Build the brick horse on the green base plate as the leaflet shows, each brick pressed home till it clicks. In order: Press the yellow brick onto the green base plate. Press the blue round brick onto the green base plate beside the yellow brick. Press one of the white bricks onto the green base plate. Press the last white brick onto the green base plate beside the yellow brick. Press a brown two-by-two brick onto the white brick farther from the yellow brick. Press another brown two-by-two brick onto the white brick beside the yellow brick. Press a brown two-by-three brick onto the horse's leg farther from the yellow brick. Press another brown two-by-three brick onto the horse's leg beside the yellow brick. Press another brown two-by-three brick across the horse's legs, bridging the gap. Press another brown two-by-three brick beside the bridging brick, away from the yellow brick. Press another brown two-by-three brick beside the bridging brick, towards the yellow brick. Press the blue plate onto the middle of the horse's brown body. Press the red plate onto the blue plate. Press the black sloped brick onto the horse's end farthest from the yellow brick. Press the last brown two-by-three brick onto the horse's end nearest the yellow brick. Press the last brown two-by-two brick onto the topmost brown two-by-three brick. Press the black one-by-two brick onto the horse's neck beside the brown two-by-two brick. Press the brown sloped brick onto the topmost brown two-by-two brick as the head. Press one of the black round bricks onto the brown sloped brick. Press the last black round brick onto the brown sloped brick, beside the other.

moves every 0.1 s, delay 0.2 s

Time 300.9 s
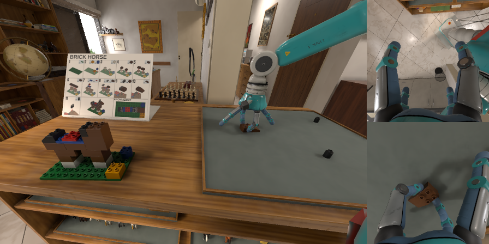C527 R560561356500600500492500600028t500479623i596500608m500521624r404500608e612470322 L401448226501600500581500559126t500573623i573500623m500427623r427500623e386428165 E465528

R500498499i495500504m500462469r505500504
R500496499i495500504m500461469r505500504
R500492500t500528481i495500504r505500504
R501483500i494500504r506500504
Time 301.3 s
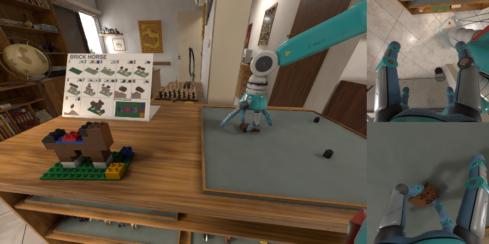C527 R560561356500600500492500600025t500481622i591500613m500519622r409500613e612470322 L401448226501600500581500559126t500573623i573500623m500427623r427500623e386428165 E465528

R499475498i494500504r506500504
R489468494i494500504r506500504
R477466491i494500503r506500503
R465472486500501500500i494500503r506500503
